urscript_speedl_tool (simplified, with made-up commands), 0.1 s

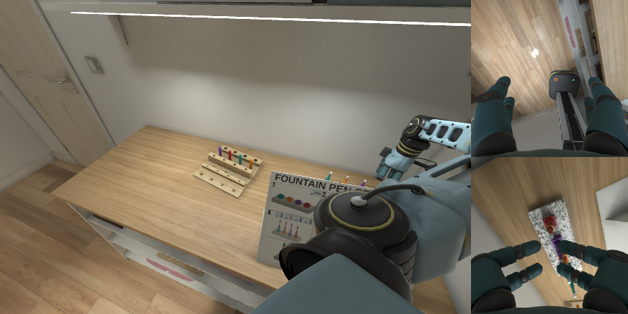R 531 498 441, -4 100 3, -64 0 -77, 20, tips 19 -18 109, 19 18 109, -19 18 109, -19 -18 109. L -477 294 81, 0 100 0, 70 0 72, 112, tips 19 66 131, 19 -66 131, -19 -66 131, -19 66 131. Base. Head -46 41. Camera 634, 0 66 75, 100 0 0

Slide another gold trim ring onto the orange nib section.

right: speedl(in_tool([0.017, -0.003, 0.002, 0.00, -0.03, 0.00]), a=5)
right: rq_move(208)
right: set_thumb([0.000, 0.000, 0.000])
right: set_index([0.000, 0.000, 0.000])
right: set_middle([0.000, 0.000, 0.000])
right: set_ring([0.000, 0.000, 0.000])
left: speedl(in_tool([-0.020, 0.005, -0.010, 0.01, 0.03, 0.00]), a=5)
left: rq_move(0)
left: set_thumb([0.000, 0.000, 0.000])
left: set_index([0.000, 0.000, 0.000])
left: set_middle([0.000, 0.000, 0.000])
left: set_ring([0.000, 0.000, 0.000])
set_base([0.065, 0.030, 0.06])
set_head([0.00, 0.00])
